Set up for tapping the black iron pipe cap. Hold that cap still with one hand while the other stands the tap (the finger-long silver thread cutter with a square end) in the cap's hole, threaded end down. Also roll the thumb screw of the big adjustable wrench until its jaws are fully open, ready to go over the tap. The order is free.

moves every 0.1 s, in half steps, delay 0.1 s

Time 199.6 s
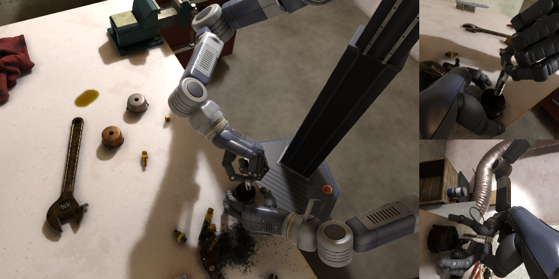C559 R533667321516568428596472496002t518534607i519556608m506544566r490542559l479541553e512649430 L536686322483562577598500522073t515497624i524409625m506409625r490460566l479461559e645652309

Lt500496500i500505500m500505500
Lt500496500i500505500m500505500
Lt500496500i500505500m500505500
Lt500496500i500505500m500505500
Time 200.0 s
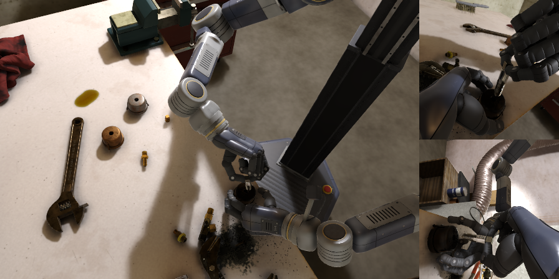C559 R533667321516568428596472496002t518534607i519556608m506544566r490542559l479541553e512649430 L536686322483562577598500522062t515493624i524416625m506415625r490460566l479461559e645652309

Lt500496500i500505500m500505500
Lt500496500i500505500m500502500
Lt500496500i500505500m500499500
Lt500496500i500505500
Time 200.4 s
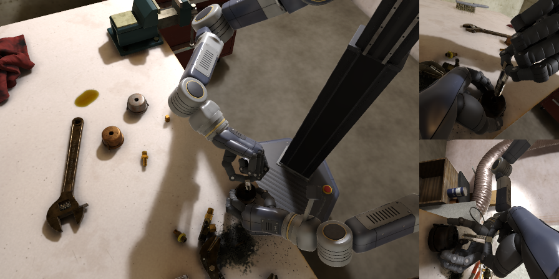C559 R533667321516568428596472496002t518534607i519556608m506544566r490542559l479541553e512649430 L536686322483562577598500522051t515488624i524422625m506421626r490460566l479461559e645652309

Lt500496500i500505500
Lt500498500i500501500m500502500
Lt501493499i500503499m500505499r500499498l500500499
Lt501489499i499505499m500507499r500500497l501500497
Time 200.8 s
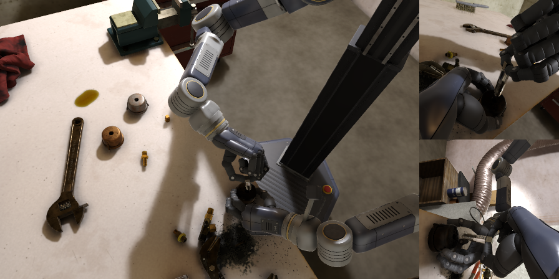C559 R533667321516568428596472496002t518534607i519556608m506544566r490542559l479541553e512649430 L536686322483562577598500522049t515486625i524425626m506419626r490460566l479461559e645652309

Lt501489499r500500497
Lt501488498i499507499m500506499r500500497l501499497
L503500501i499508499r500500497
L503502501r500500497l500500498
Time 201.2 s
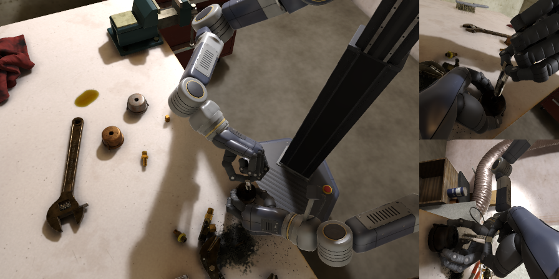C559 R533667321516568428596472496002t518534607i519556608m506544566r490542559l479541553e512649430 L536686322483562577598500522046t515485624i524425625m506423625r490460563l479461556e645652309

Lr500500497l500500498
hold
Lt501487499i500507499m500504499r500499497l500499498
hold
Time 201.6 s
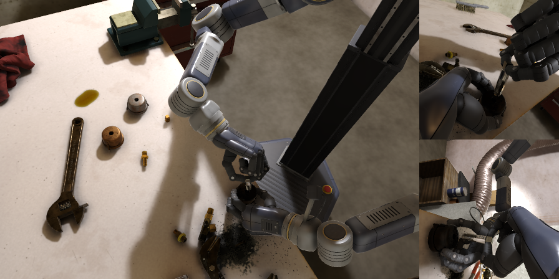C559 R533667321516568428596472496002t518534607i519556608m506544566r490542559l479541553e512649430 L536686322483562577598500522045t515485624i523426625m507423625r491460559l479460554e645652309

hold
R503502503 Lr499499499l500499499
R503506503499500498500
R503510503
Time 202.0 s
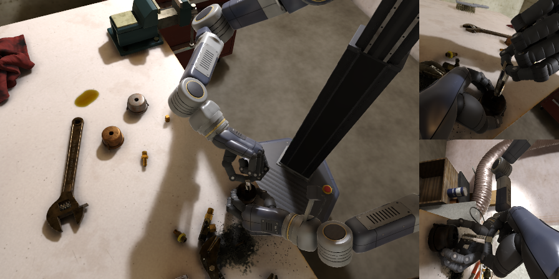C559 R533667321516568428596472496002t518534607i519556608m506544566r490542559l479541553e513650430 L536686322483562577598500522045t516485625i524426625m507423625r490459557l479459552e645652309

R503512503499500498500 Lr500499499l500499499
R503512503
R503510501
R501506502
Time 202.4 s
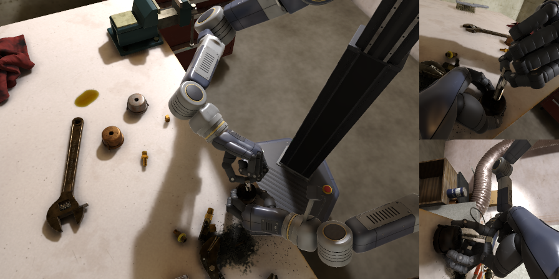C559 R534670322518567428595470496002t518534607i519556608m506544566r490542559l479541553e514651430 L536686322483562577598500522045t516485625i524425625m507423625r490458556l478458551e645652309

R501504502
R501504502
R503504501
R503502501
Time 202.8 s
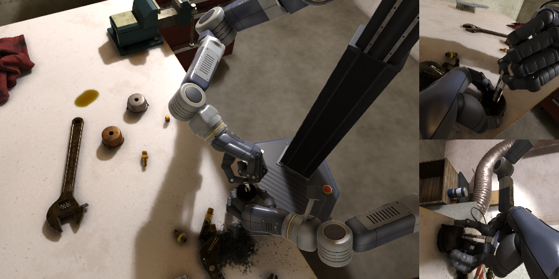C559 R534671322518567428595471496002t518534607i519556608m506544566r490542559l479541553e515652430 L536686322483562577598500522045t516485625i524425625m507423625r490458556l478458551e645652309

hold
hold
R502500499t501505498i501494497r500500499
R500498500m500500499r500500498l500500499
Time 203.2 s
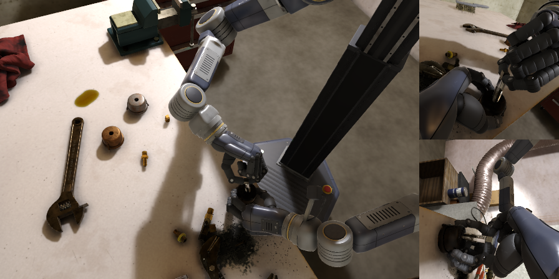C559 R534671322517567428595471496002t517534607i519556608m506544566r490542559l479541553e515652430 L536686322483562577598500522045t516485625i524426625m507424625r490458556l478458551e645652309

R498498501t501506497i501493496m500500498r500501498
R498498501r500501498l500501498
R498498501501500502500m500500498
R500496500500500506500
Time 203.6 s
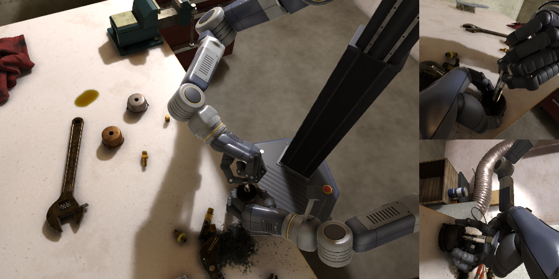C559 R533671322517567428595471496002t518534607i518556608m507545565r490543557l478541552e515652430 L536686322483562577598500522045t516485625i524426625m507424625r490458556l478458551e645652309

R503496501500500511500t501507497
R507498501500500515500r500500499
R509498501500500517500
R509498501500500517500
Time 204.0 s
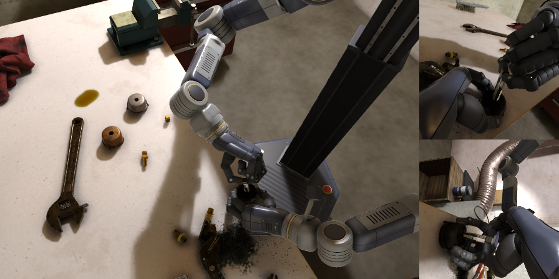C559 R533671322513568428597478496002t518534607i518556608m507544563r490543556l478542551e514651431 L536686322483562577598500522045t516485625i524425625m507423625r490458556l478458551e645652309

R509498501500500515500e488488503
R509498501500500515500
R510500503502500514500t500507497 Lm499503500r500499500
R509500501501500513500
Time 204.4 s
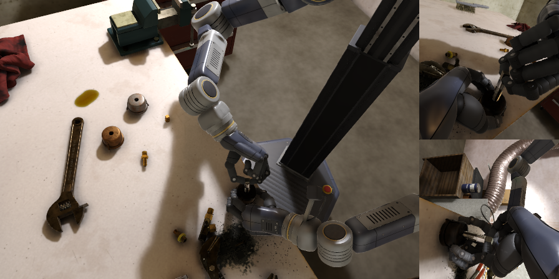C559 R534671321504569428599490496001t519534607i518556608m507544563r490543556l478542551e512648431 L536686322483562577598500522045t516485625i524425625m507423625r490458556l478458551e645652309

R509500501
R507500501
R507500501501500502500
R507500501
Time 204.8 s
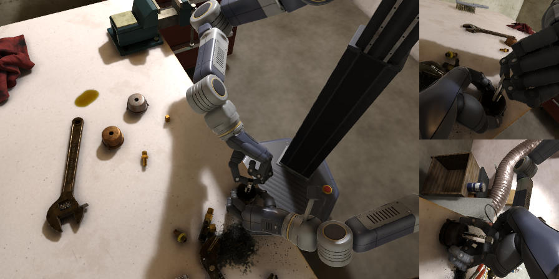C559 R536671322500570428600495496001t518534607i518556608m507544563r490543556l478542551e511648431 L536686322483562577598500522045t516485625i524425625m507423625r490457556l478458551e645652309

hold
hold
hold
Rt500505497
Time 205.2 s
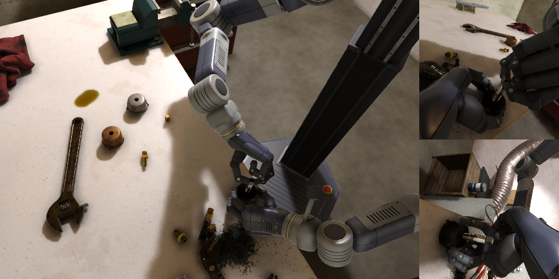C559 R536671322500570429600496496001t517534607i518556608m507544563r490543556l478542551e511647431 L536686322483562577598500522045t516485625i524425625m507423625r490457556l478458551e645652309

R504500499t501504498i501495497
Rm500500501r500500501l500500501
R502500499t501503499i501496498m500500502r500500502l501499502
Rm500500503r500499502
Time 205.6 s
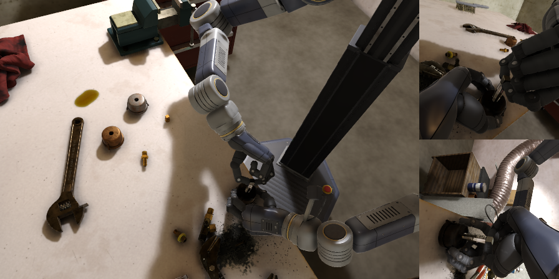C559 R536671321500570429600496496002t517534607i518556608m507544563r490543556l478542551e511648431 L536686322483562577598500522045t516485625i524425625m507423625r490457556l478458551e645652309

Rr500499502l501499502
Rt500502499i500497498m500500503r500499502
Rr500499502l500499502
Ri500498499r500500501
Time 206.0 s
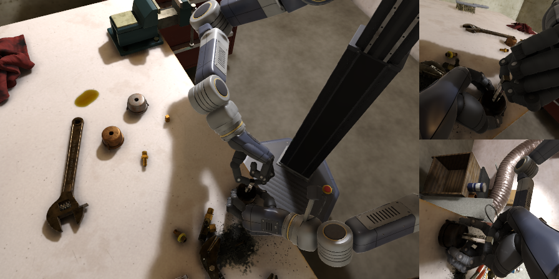C559 R536671321500570429600496496002t517534607i519556608m507544567r490542559l479541554e511648431 L536686322483562577598500522045t516485625i524425625m507423625r490457556l478458551e645652309

Rt500501500i500499500m500500499r500500499l500500499
Rt500499500i500501500
Rt500497500i500502500
Rt501496502i500503500
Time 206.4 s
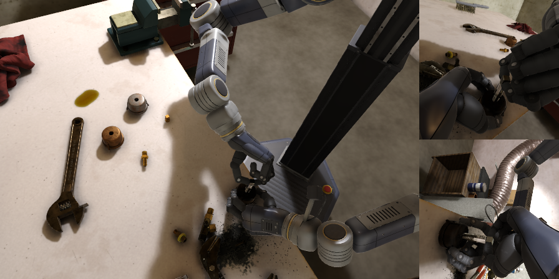C559 R536671321500570429600496496002t517533607i518557609m507544567r490541559l478540554e511648431 L536686322483562577598500522045t516485625i524425625m507423625r490457556l478458551e645652309

Rt500495500i499504500
Rt499490499i498513499m500500503r500500502l500500502
Rt498486501i498520500m500499505r500500504
Rt497488505i497518504m500500505
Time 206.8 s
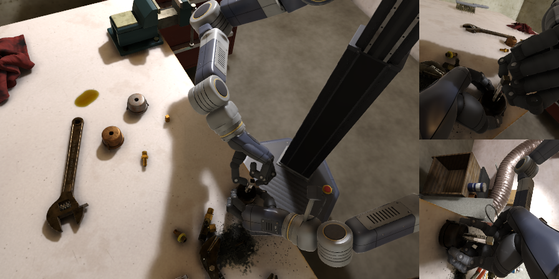C559 R536672321500570429600496496013t517526607i518564608m507544567r490541559l478540554e511648431 L536686322483562577598500522045t516485625i524425625m507423625r490457556l478458551e645652309

Rt499491504m500500504r500501503l500500502
Rt499495502i499504503r500500502
Rm500500502r500500502l500500502
Rt500499500
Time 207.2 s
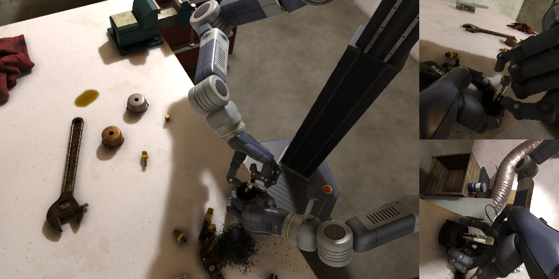C559 R536672321500570429600496496035t515513611i515582612m507544573r490542564l478540556e511648431 L536686322483562577598500522045t516485625i524425625m507423625r490457556l478458551e645652309

Rr500499501l501500502
Rr500499501
Rr500499501
Rl500499501
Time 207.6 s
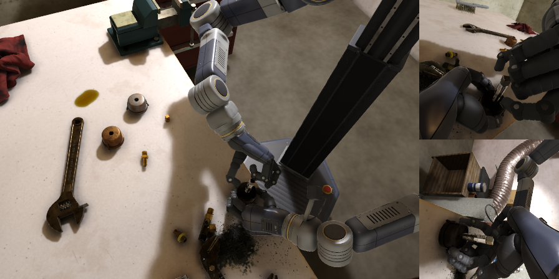C559 R536672321500570429600496496036t515512611i515582613m507544574r490541565l479540559e511648431 L536686322483562577598500522045t516485625i524425625m507423625r490457556l478458551e645652309

Lt500489498i499506499m499503500
R501494502 Lt500491499i499505499m499502500
R499488503 Lt500493499m500501500l500501501
R496478506 Lt500494499i499504499r500501501l501501501
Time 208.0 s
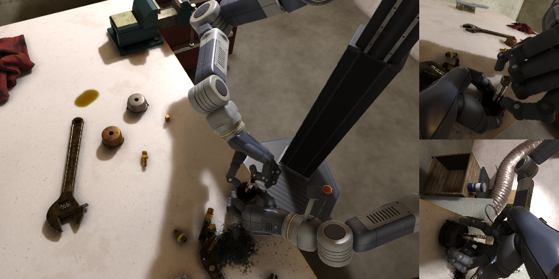C559 R536671321500570429600496496036t515512611i515582613m507544574r490540566l478539560e511647431 L536686322483562577598500522046t515485624i524425625m506423625r490457556l478458551e645652309

R492468512 Lt500495499r500501502l501501502
R483454517e485478510 Li500503500r500501503l501501502
R477444524e482472514 Lt500495500m499500500l500501502
R471438529e483470516 Lr500501502l500501502
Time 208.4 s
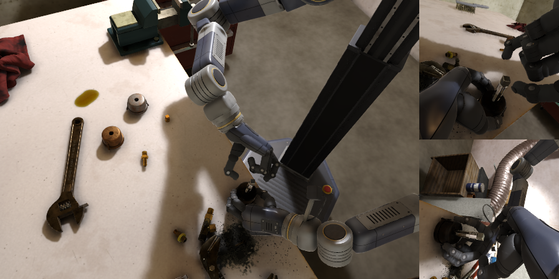C559 R534664324500570429600496496036t515512611i515582613m507544574r490540566l478539560e509644432 L536686322483562577598500522047t515486624i524425625m507423625r490458558l479459553e645652309

R468436532e483470517 Lt500496500r500501502
R468440532e485472517 Lm500501500l501500501
R472448526e487476512 Ll501500501
R481462518e490480508 Lr500500501
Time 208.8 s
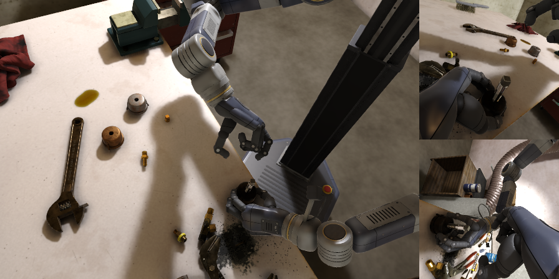C559 R527651330500570429600496496036t515512611i515582613m507544574r490540566l478539560e505638437 L536686322483562577598500522047t515486624i524425626m506422625r490459561l479460555e645652309

R490476513 Ll500500501
R496488506
hold
hold
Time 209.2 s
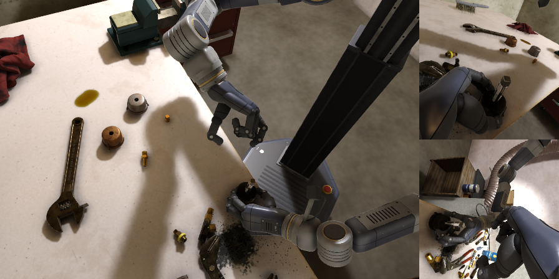C559 R523645333500570429600496496036t515512611i515582613m507544574r490540566l478539560e504635438 L536686322483562577598500522047t515486624i524425626m506422625r490459562l479460556e645652309

hold
Lt500498500i500501500
Lt499500500i500501500m500501500
Lt500501500i500498500m500498500
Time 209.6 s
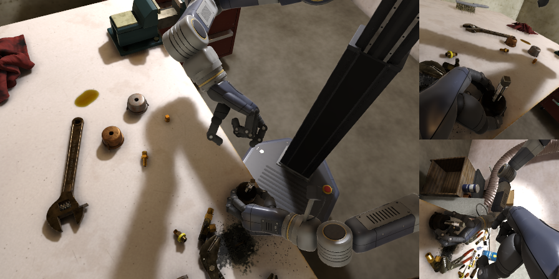C559 R523645333500570429600496496036t515512611i515582613m507544574r490540566l478539560e504635438 L536686322483562577598500522047t516486624i524425626m506422625r490459562l479460556e645652309

Lt500503500i500497500m500497500
Lt500504500i500496500m500495500
Lt500507500i500489500m500492500r500500501l500500501
Lt500514500i500483500m500485500r500500502l500500502
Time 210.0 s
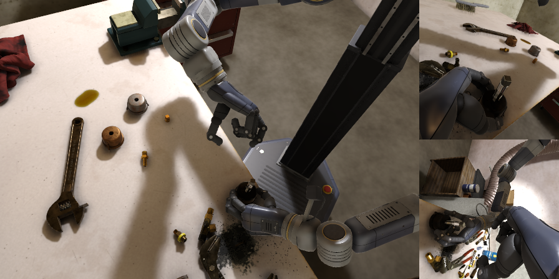C559 R523645333500570429600496496036t515512611i515582613m507544574r490540566l478539560e504635438 L536687322483562577598500522053t515489624i524422626m507419625r490459562l479460556e645652309

Lt500511500i499486500m500488500
Lr500500502l500500502
Lr500500502
L504496499
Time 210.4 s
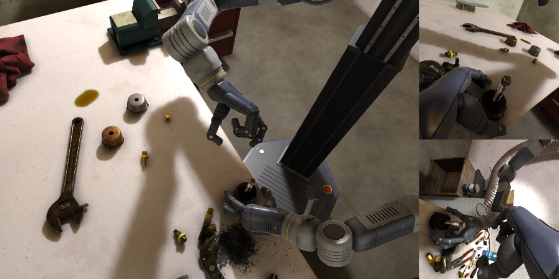C559 R523645333500570429600496496036t515512611i515582613m507544574r490540566l478539560e504635438 L536687323483562577598500522081t515502625i524405626m507405625r490459564l478460558e645652309

L504494494r500501501
L506488487l501501501
L508484482
L508476473
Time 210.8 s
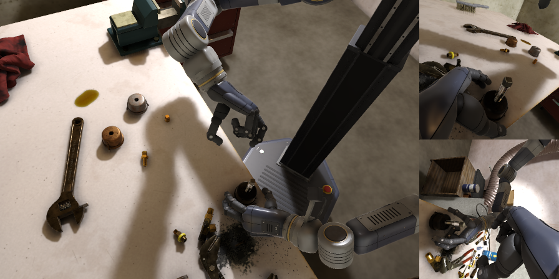C559 R523645333500570429600496496036t515512611i515582613m507544574r490540566l478539560e504635438 L536685321483562577598500521082t515502624i524405626m507405625r490460566l479461559e645651309

L510466466
L511454457
L514446454
L514444454e500468472
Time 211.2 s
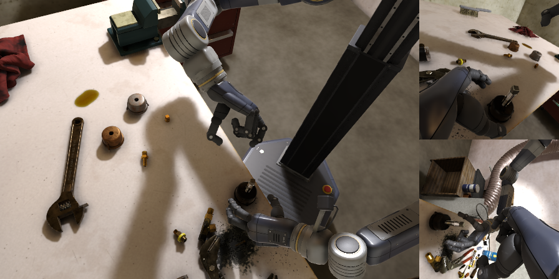C559 R523645333500570429600496496036t515512611i515582613m507544574r490540566l478539560e504635438 L538678313483562577598500522082t515502624i524405626m507405625r490460566l479461560e645648305

L513448456e498466473
L510458466
L508470477
L506484487
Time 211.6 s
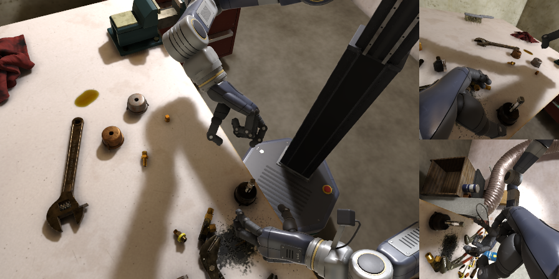C559 R523645333500570429600496496036t515512611i515582613m507544574r490540566l478539560e504635438 L540668305483562577598500522082t515502624i524405626m507405625r490460566l479461560e646642300

L503492497
hold
hold
hold
